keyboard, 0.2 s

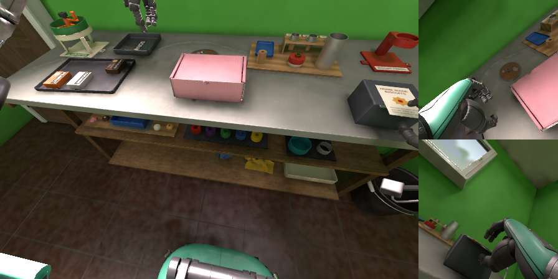R 446 284 264, 24 38 89, 9 -93 36, 34, tips 15 22 125, 23 71 125, 6 71 125, -10 40 66, -21 39 60. L -180 169 531, 0 100 -1, -17 -1 -98, 34, tips 15 -22 124, 24 -71 125, 6 -71 125, -10 -40 66, -21 -39 60. Base. Head 10 41. Camera 362, -3 80 59, 100 4 0

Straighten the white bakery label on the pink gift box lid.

R> w2 i1
